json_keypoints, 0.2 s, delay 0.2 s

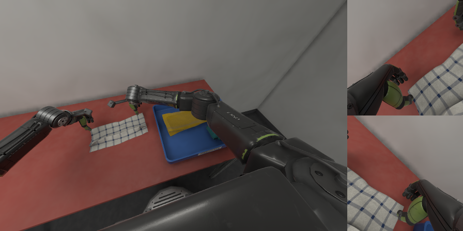R 611 57 71, 0 0 -100, 99 15 0, 40, tips 15 19 124, 20 74 125, 4 74 125, -12 75 122, -28 77 109. L 578 307 69, -2 1 -100, -100 -1 2, 40, tips 15 -19 124, 21 -74 126, 4 -75 125, -12 -75 122, -27 -77 109. Base. Camera 97 -20 608, 59 -19 -78, -30 -96 0
{"right": {"points": [611.1, 56.5, 190.8, 580.8, 52.3, 71.0, 640.2, 61.4, 70.7], "thumb": [15.1, 19.1, 123.9], "index": [20.5, 74.1, 125.5], "middle": [4.1, 74.3, 125.1], "ring": [-12.2, 74.8, 121.9], "little": [-27.8, 76.6, 109.1]}, "left": {"points": [580.1, 305.6, 189.3, 547.6, 306.4, 70.0, 607.8, 307.0, 68.8], "thumb": [14.8, -19.3, 124.4], "index": [21.2, -74.0, 125.6], "middle": [3.9, -74.8, 125.0], "ring": [-12.4, -74.8, 121.8], "little": [-27.5, -77.4, 108.9]}, "base": [0.0, 0.0, 0.000]}

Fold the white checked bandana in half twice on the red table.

{"right": {"points": [612.9, 55.4, 180.8, 582.6, 51.2, 60.9, 642.0, 60.3, 60.6], "thumb": [15.2, 18.8, 123.9], "index": [20.5, 74.0, 125.5], "middle": [4.2, 74.0, 125.1], "ring": [-12.2, 74.6, 121.8], "little": [-27.8, 76.4, 109.1]}, "left": {"points": [583.4, 305.8, 179.9, 551.1, 305.5, 60.5, 610.6, 307.9, 59.3], "thumb": [15.0, -19.6, 124.5], "index": [21.2, -73.9, 125.7], "middle": [3.8, -74.7, 125.0], "ring": [-12.4, -74.6, 121.7], "little": [-27.4, -77.3, 108.9]}, "base": [0.1, 0.0, 0.000]}
